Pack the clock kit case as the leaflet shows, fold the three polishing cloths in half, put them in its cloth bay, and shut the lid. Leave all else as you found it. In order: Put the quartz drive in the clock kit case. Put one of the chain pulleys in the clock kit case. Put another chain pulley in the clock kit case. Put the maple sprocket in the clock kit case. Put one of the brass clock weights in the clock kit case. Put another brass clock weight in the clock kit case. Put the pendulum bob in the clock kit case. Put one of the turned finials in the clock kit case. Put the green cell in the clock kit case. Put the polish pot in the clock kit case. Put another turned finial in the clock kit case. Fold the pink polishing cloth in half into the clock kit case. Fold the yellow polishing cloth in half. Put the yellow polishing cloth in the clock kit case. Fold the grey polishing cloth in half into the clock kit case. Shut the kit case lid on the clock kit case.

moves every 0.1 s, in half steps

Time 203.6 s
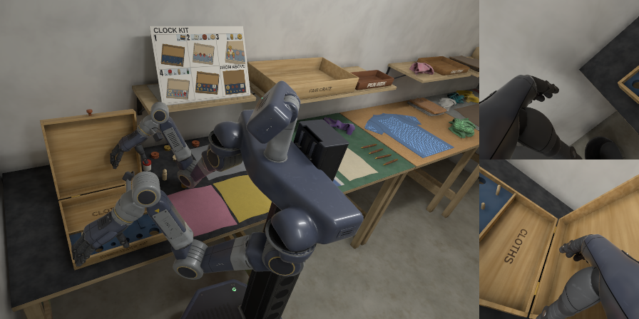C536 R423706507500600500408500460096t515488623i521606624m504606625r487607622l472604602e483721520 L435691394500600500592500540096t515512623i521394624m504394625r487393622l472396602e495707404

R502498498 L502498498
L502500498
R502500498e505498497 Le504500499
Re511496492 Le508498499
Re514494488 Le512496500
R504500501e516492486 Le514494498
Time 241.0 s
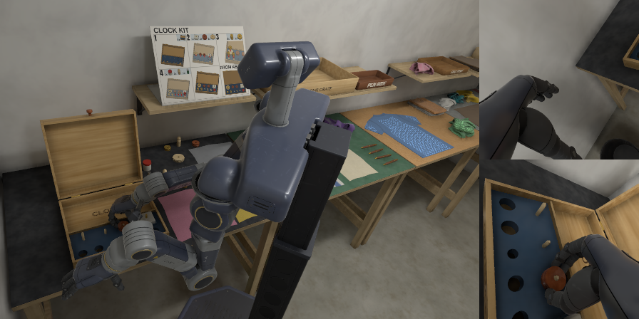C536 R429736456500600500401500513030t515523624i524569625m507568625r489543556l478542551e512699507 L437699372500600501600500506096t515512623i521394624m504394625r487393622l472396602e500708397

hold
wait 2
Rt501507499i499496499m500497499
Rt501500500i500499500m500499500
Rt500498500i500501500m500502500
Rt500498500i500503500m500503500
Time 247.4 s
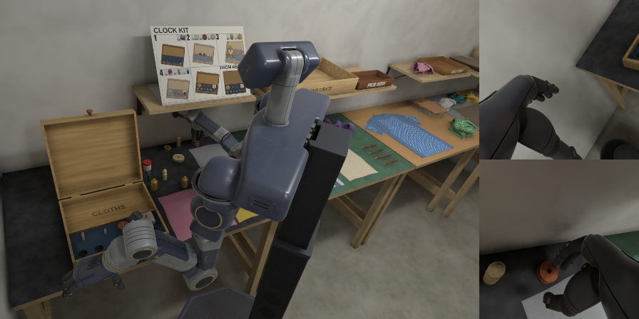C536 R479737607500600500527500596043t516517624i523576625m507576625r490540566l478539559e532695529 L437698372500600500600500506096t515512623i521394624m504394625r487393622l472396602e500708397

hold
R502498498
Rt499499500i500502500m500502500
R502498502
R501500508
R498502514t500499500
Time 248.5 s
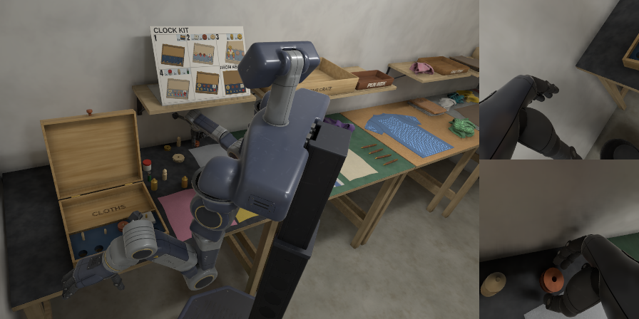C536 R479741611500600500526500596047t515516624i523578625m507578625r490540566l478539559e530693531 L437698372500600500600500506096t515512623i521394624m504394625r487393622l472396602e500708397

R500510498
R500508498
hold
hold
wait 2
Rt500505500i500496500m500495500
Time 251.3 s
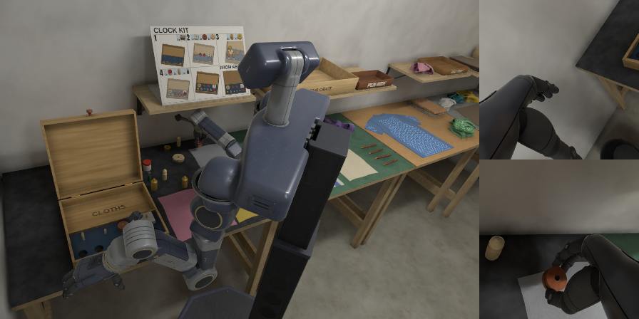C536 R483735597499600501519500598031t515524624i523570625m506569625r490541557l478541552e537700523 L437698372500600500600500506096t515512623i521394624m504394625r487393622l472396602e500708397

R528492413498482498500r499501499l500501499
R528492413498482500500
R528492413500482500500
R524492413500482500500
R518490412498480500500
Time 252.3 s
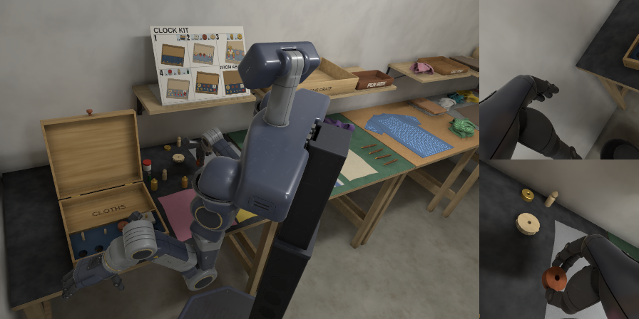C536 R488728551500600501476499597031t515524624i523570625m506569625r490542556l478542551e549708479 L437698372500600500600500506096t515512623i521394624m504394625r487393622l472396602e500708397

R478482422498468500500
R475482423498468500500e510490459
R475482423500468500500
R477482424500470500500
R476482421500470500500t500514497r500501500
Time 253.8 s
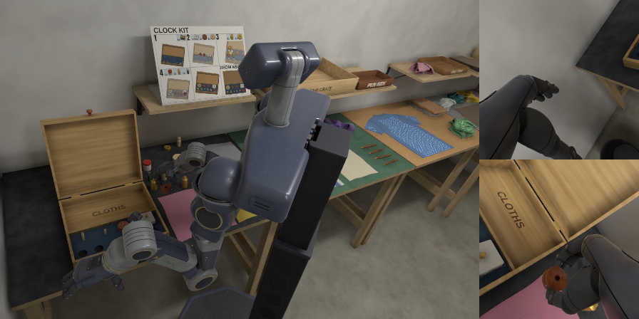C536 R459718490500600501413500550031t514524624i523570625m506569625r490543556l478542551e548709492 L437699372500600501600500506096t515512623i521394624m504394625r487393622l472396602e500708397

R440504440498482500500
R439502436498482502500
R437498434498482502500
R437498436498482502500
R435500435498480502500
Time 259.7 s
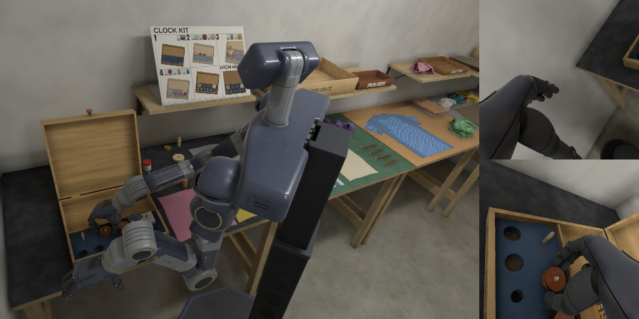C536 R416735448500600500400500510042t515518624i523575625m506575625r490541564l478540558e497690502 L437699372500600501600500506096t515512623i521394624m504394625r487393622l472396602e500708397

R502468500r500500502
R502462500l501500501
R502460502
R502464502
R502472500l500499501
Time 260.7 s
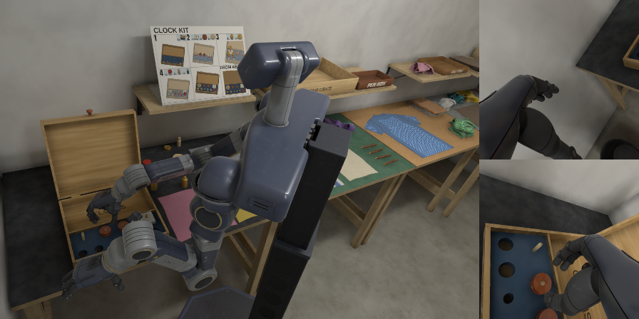C536 R416724448500600500400500510042t515518624i523576625m506575625r490540566l478539560e495688503 L437699372500600501600500506096t515512623i521394624m504394625r487393622l472396602e500708397

R529490523500506500500t500484500i500515500m500516500
R543486535500510500500e527516524
R554482545500514500500
R561480552500516500500
R564480556500516500500
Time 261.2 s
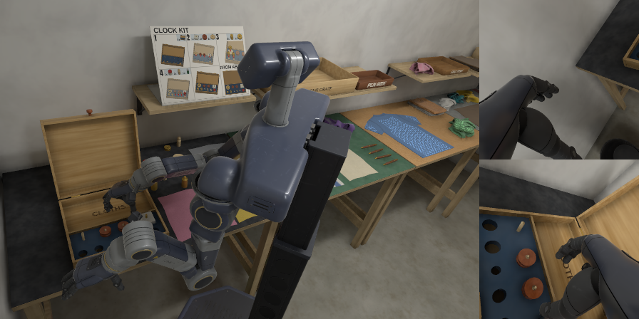C536 R429720459499600499402499522073t515503624i523590625m506591625r490540566l478539560e504694509 L437699372500600501600500506096t515512623i521394624m504394625r487393622l472396602e500708397

R564484558502516498500
R561488562502516498500
R559494566500516498500e565524514
R556496567500516498500
R554498567502516500500
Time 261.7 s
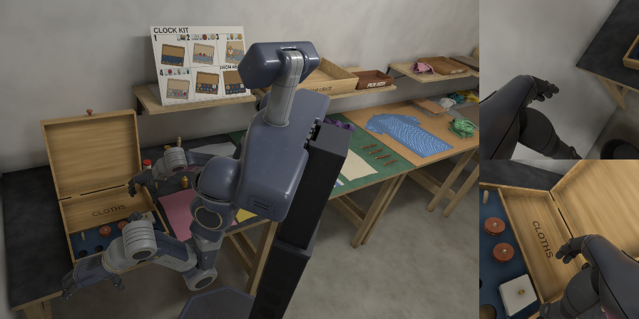C536 R444717477500600500407500536073t515502624i523590625m506591625r490540566l478539560e522701512 L437699372500600501600500506096t515512623i521394624m504394625r487393622l472396602e500708397

R554500567502516500500
R554500569500516498500
R554500569500516498500
R554500569500516500500
R552500567502516500500
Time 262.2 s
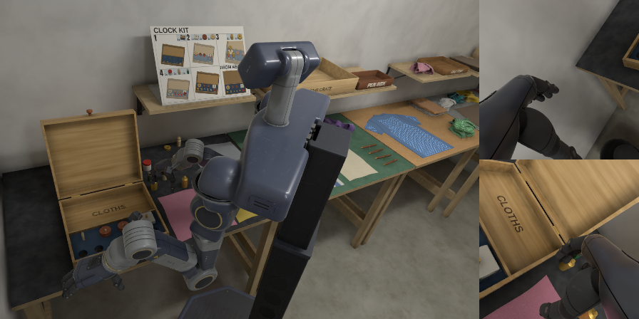C536 R459717495499600499413500550073t515502624i523590625m506591625r490540566l478539560e545708498 L437698372500600500600500506096t515512623i521394624m504394625r487393622l472396602e500708397

R552500567502516500500
R550502570502516498500e531490381
R545504574500516498500
R536508578500516500500
R526512583502516500500
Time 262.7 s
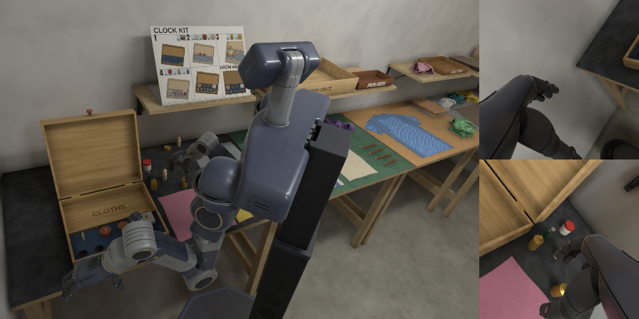C536 R470719515500600499422500562073t515502624i523590625m506591625r490540566l478539560e552706472 L437699372500600501600500506096t515512623i521394624m504394625r487393622l472396602e500708397

R517514584502516500500
R511514585500516500500
R507516584500514500500
R505516584500514500500
R506518582502516500500
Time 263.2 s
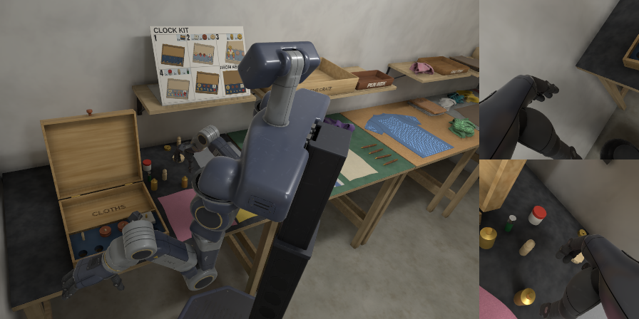C536 R472723539500600500431500573073t515502624i523590625m506591625r490540566l478539560e549708482 L437698372500600501600500506096t515512623i521394624m504394625r487393622l472396602e500708397

R503518583502516500500
R499520583500514500500
R490522579500510500500
R482526578502506502500e497492572
R473528573e497488574
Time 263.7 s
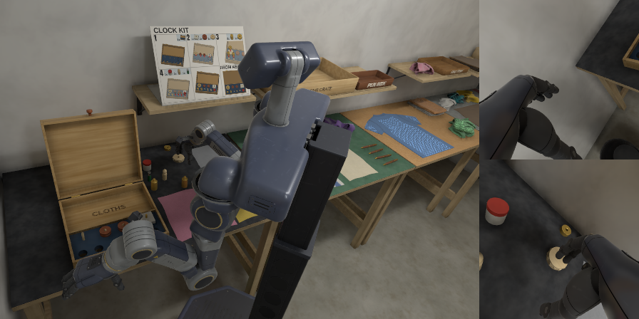C536 R469730561500600500439500579073t515502624i523590625m506591625r490540566l478539560e548708500 L437699372500600500600500506096t515512623i521394624m504394625r487393622l472396602e500708397

R469530568e489484569
R469526558
R475522547
R481516533
R486510522
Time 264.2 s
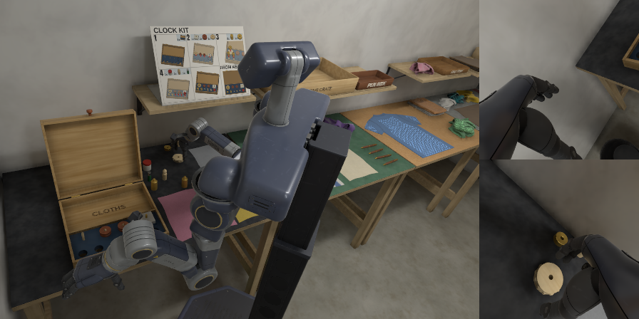C536 R462736574500600500439500579073t515502624i523590625m506591625r490540566l478539560e545704515 L437698372500600500600500506096t515512623i521394624m504394625r487393622l472396602e500708397

R492504511
R498500502500502500500
hold
hold
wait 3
R501500496
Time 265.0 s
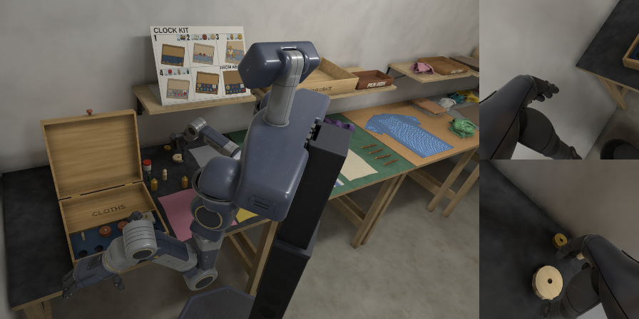C536 R461737575500600500439500580073t515502624i523590625m506591625r490540566l478539560e544703516 L437698372500600500600500506096t515512623i521394624m504394625r487393622l472396602e500708397

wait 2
R502498498
hold
R502504500
R502514502
R502524502
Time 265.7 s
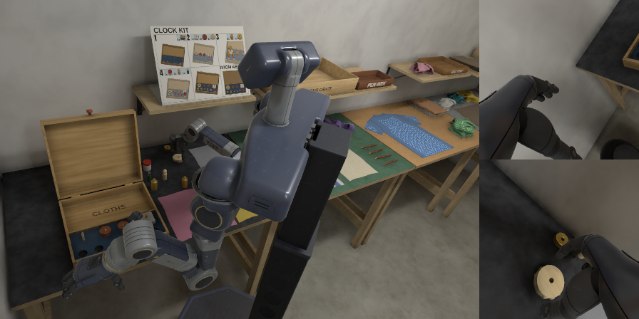C536 R461739575500600500439500580073t515502624i523590625m506591625r490540566l478539560e544703516 L437698372500600500600500506096t515512623i521394624m504394625r487393622l472396602e500708397

R502526500
R502520500
hold
hold
hold
Rt500505500i500495500m500495500
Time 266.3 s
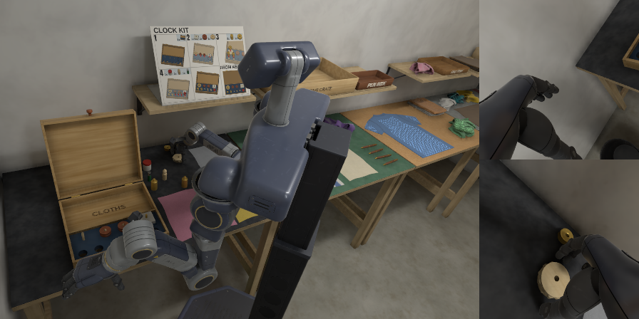C536 R461743576500600500439500579073t515502624i523590625m506591625r490540566l478539560e544704515 L437698372500600500600500506096t515512623i521394624m504394625r487393622l472396602e500708397

hold
Ri500495500m500495500
Rt500504500i500495500m500495500
Rt500504500i500495500m500495500
Rt500504500i500495500m500495500
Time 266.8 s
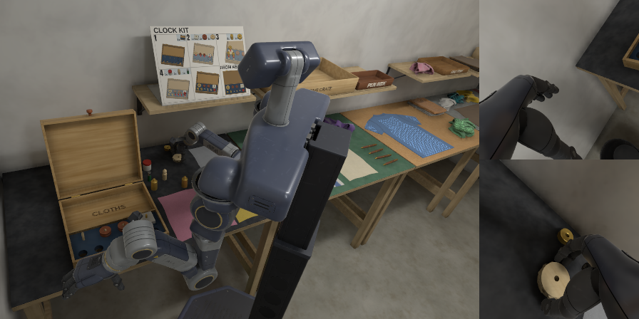C536 R461743576500600500439500580059t515509624i523582625m506583625r490540566l478539560e544704515 L437698372500600500600500506096t515512623i521394624m504394625r487393622l472396602e500708397

Rt500504500i500495500m500495500
Rt500504500i500495500m500495500
Rt500504500i500495500m500495500
Rt500501500i500499500m500499500
Rt501507499i500498499m500498499r500500499l501501499
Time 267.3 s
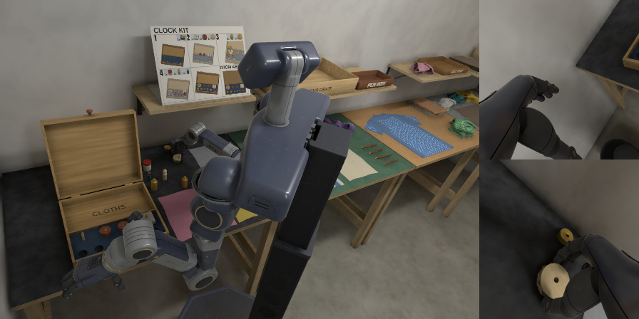C536 R461743576500600500439500580052t515511625i524578626m506578626r490540566l478539560e544704515 L437698372500600500600500506096t515512623i521394624m504394625r487393622l472396602e500708397

Rt501513499i500496500m500496499r500500497l501500497
Rt501516498i500494499m500494498
Rt501514499r500500497l501500497
Rt501515498i499491499m500491498r500500497l501500497
Rr500500497
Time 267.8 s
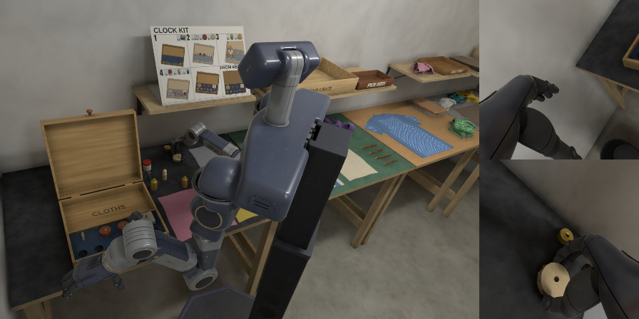C536 R461743576500600500439500580049t515513624i524577625m506578625r490540562l479539555e544704515 L437698372500600500600500506096t515512623i521394624m504394625r487393622l472396602e500708397

Rr500500497l500500498
Rr500500497l500500498
hold
R503490496r500501497l500501498
R505474491
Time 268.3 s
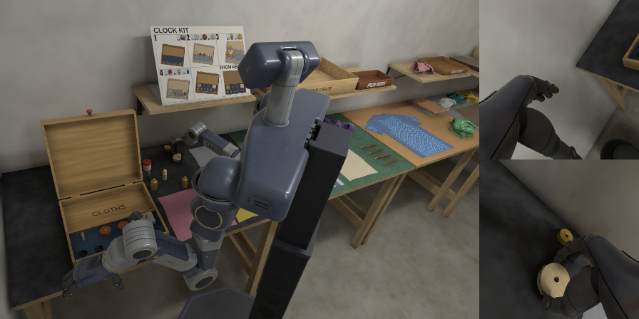C536 R461741575500600500439500580049t515513624i524577625m506578625r490541558l479540553e544704515 L437698372500600500600500506096t515512623i521394624m504394625r487393622l472396602e500708397

R514460478
R522450461500498500500
R531450446500496500500t500516498r499501499l500501499
R538456435500496500500
R538462425500496500500
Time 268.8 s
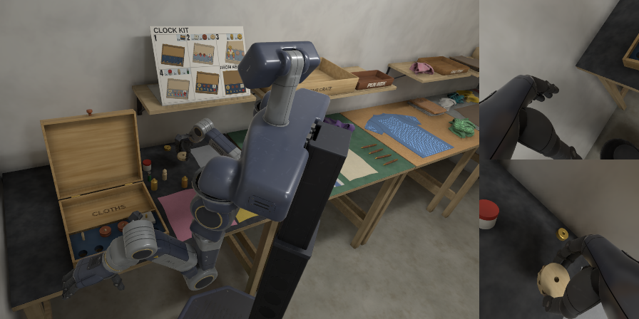C536 R469729562499600500438499578049t515513624i524577625m506578625r490542557l478541551e547707505 L437698372500600500600500506096t515512623i521394624m504394625r487393622l472396602e500708397

R531466418500494498500r500501499l500501499
R521470416498492498500
R509476412498488500500
R500480409500484500500
R494482410500484498500
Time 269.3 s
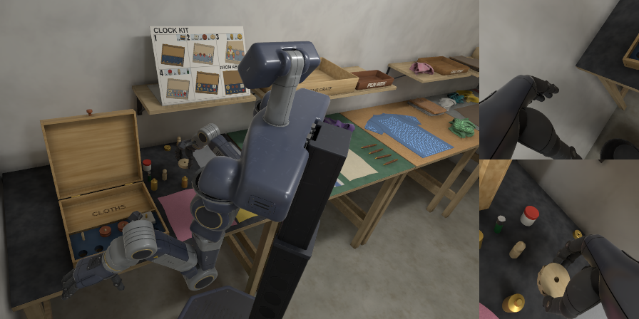C536 R472722539500600501430499571049t515513624i524577625m506578625r490542556l478542550e549708486 L437698372500600500600500506096t515512623i521394624m504394625r487393622l472396602e500708397

R492484410498484498500
R489486411498484500500
R489486411500482500500e508494459
R489484411500482500500
R487484413500484500500
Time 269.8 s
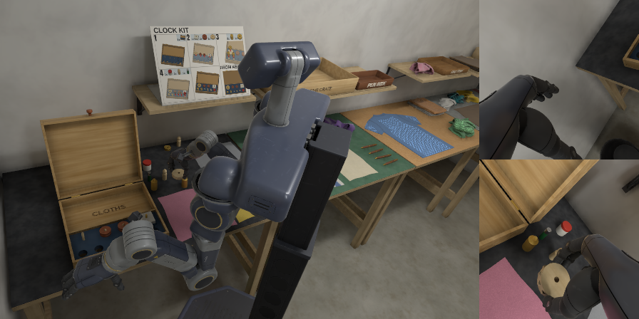C536 R468718514500600501420500559049t515513624i524577625m506578625r490542556l478542550e551707475 L437699372500600500600500506096t515512623i521394624m504394625r487393622l472396602e500708397

R479488414498484500500
R466490418498484500500
R457494423500484500500t502516498r500501500
R450498430500486500500e443498647
R443500437498486500500e416482635
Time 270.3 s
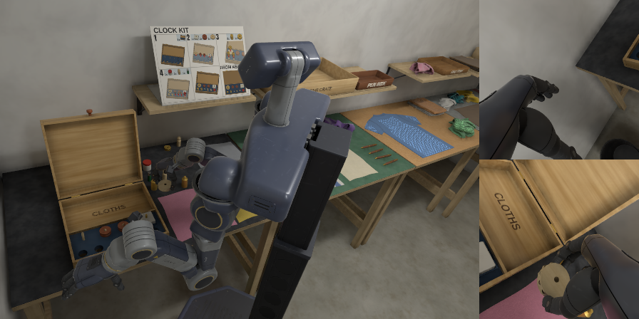C536 R457717493500600501412500547049t515513624i524577625m506577625r490543556l478542550e546708497 L437698372500600500600500506096t515512623i521394624m504394625r487393622l472396602e500708397

R437498438498486500500e402474598
R435498437498486500500e404470560
R435498435498486502500e408470534
R437498436498486502500e414470517
R437498438500486502500e420468504
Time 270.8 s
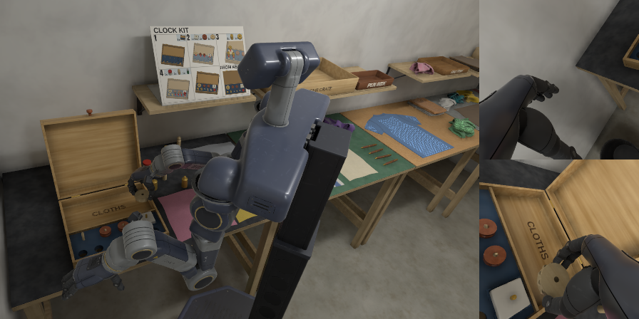C536 R439717476501600500406500535049t515513624i524577625m506577625r490543556l478542550e520700513 L437699372500600500600500506096t515512623i521394624m504394625r487393622l472396602e500708397

R435498437500486502500
R435500437498484502500
R436500440498484502500
R436500440500486502500
R436500440500486502500
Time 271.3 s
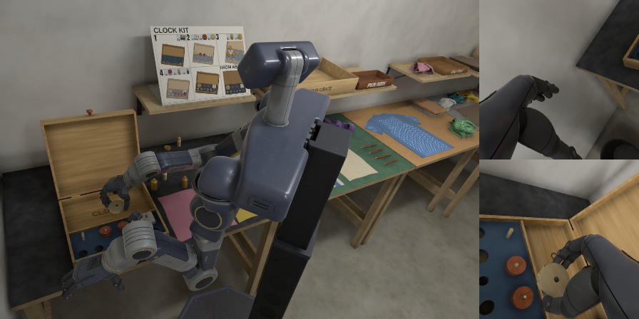C536 R421717458500600501403500522049t515513624i524577625m506577625r490543556l478542550e500691508 L437699372500600500600500506096t515512623i521394624m504394625r487393622l472396602e500708397

R436500440500486500500
R436500440498486500500e445458463
R436500440498484502500e450456460
R436502442500484502500e455458453
R447512451500488502500e467466454
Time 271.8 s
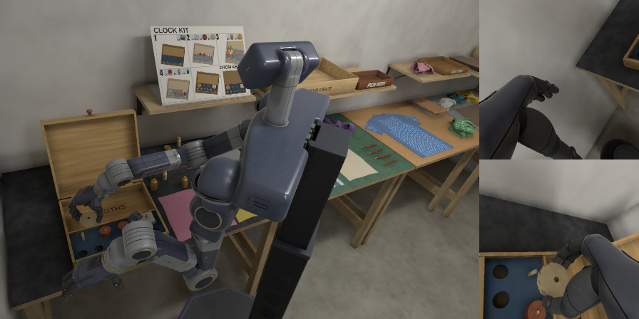C536 R403717441501600500400501509049t515513624i524577625m506577625r490543556l478542550e485679497 L437699372500600500600500506096t515512623i521394624m504394625r487393622l472396602e500708397

R464530468500492502500
R482540485
R494538497
R501526504
R503512505
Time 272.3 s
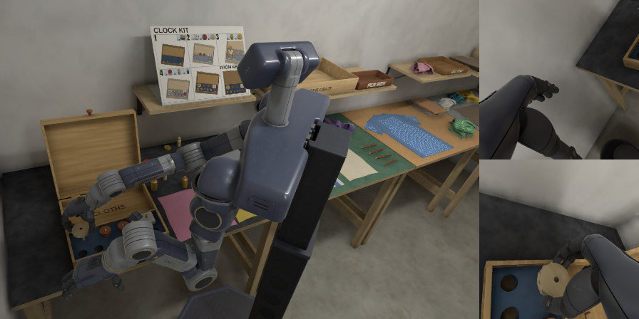C536 R400726438501600500400500506049t515513624i524577625m506577625r490543556l478542550e483677491 L437699372500600500600500506096t515512623i521394624m504394625r487393622l472396602e500708397

hold
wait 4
R503498505
hold
hold
Rt500516498m500493499
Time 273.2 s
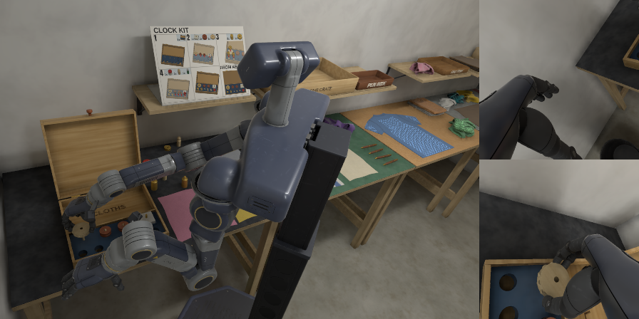C536 R400726438500600500400500506049t515513624i524577625m506577625r490543556l478542550e484678491 L437699371500600501600500506096t515512623i521394624m504394625r487393622l472396602e500708397

hold
hold
R502500500
R504502501
R504506499
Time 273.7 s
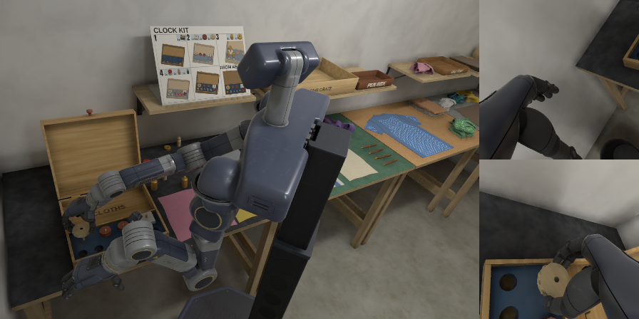C536 R400726438500600500400500506049t514513624i524577625m506578625r490543556l478542550e484678491 L437699371500600501600500506096t515512623i521394624m504394625r487393622l472396602e500708397

R504510501
R504510501
R502510500
R502512500
R502512500
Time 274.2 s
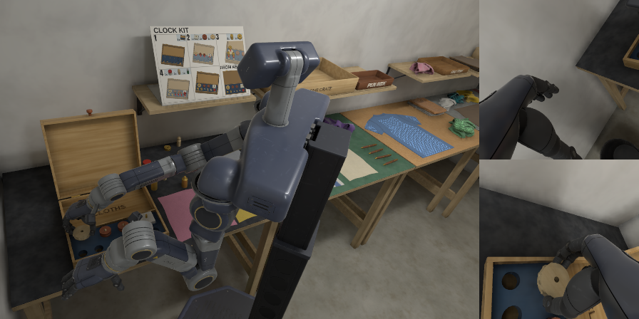C536 R400730438500600500400500506049t514513624i524577625m506578625r490543556l478542550e484679491 L437699371500600501600500506096t515512623i521394624m504394625r487393622l472396602e500708397

R502510500
R502510500
R504510501
R504510503
R502510502
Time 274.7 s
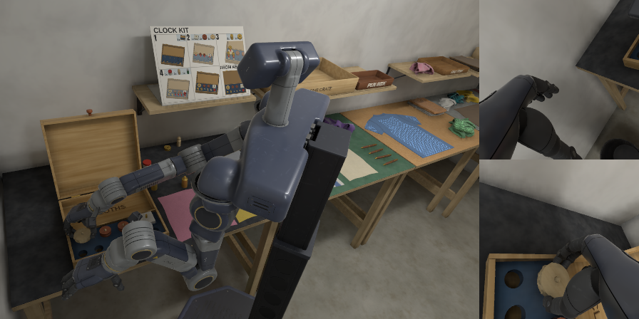C536 R400733438500600500400500506049t514513624i524577625m506578625r490543556l478542550e485679490 L437699371500600501600500506096t515512623i521394624m504394625r487393622l472396602e500708397

R502508502
R502504500t502515498
R502502500
hold
hold
